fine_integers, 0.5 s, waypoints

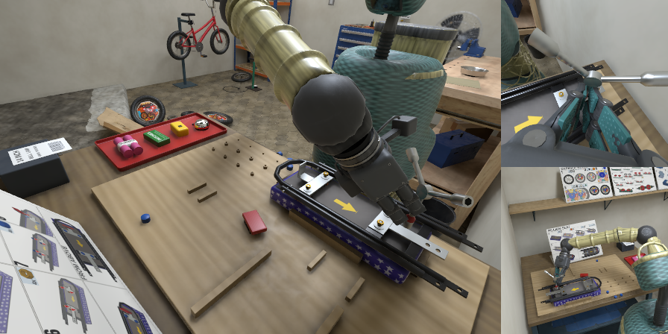R 573 351 132, -57 41 -71, 59 80 -1, 7. Camera 978 428 415, -55 -62 -56, -77 64 5
57276,35148,13204,-7462,-22594,-2997,655

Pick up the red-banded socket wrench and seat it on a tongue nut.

55669,32711,12900,-7463,-22584,-2997,40
